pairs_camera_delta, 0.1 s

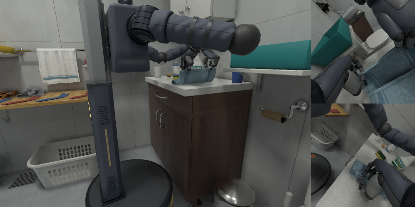R 178 -180 896, 3 96 27, -38 -24 89, 0, tips 18 39 106, 19 55 107, 6 45 63, -10 43 56, -22 41 51. L 336 -203 959, 3 96 27, -38 -24 89, 0, tips 18 -40 105, 20 -55 107, 6 -45 63, -10 -43 56, -22 -42 51. Base. Camera 1000, -3 -97 -26

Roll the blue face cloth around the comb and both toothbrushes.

R: position x=-7 y=-14 z=+13 rotation rx=-1.9 ry=+0.3 rz=-0.7 thumb thumb_x=+1 thumb_y=+7 thumb_z=-4 index index_x=+1 index_y=-6 index_z=-2 middle middle_x=+0 middle_y=+0 middle_z=+0 ring ring_x=+0 ring_y=+0 ring_z=+0 little little_x=+0 little_y=+0 little_z=+0 | L: position x=-7 y=-14 z=+13 rotation rx=-2.2 ry=+0.2 rz=-0.3 thumb thumb_x=+1 thumb_y=-6 thumb_z=-2 index index_x=+0 index_y=+5 index_z=-3 middle middle_x=+0 middle_y=+0 middle_z=+0 ring ring_x=+0 ring_y=+0 ring_z=+0 little little_x=+0 little_y=+0 little_z=+0 | base forward=+0 left=+0 turn_left=+0.0
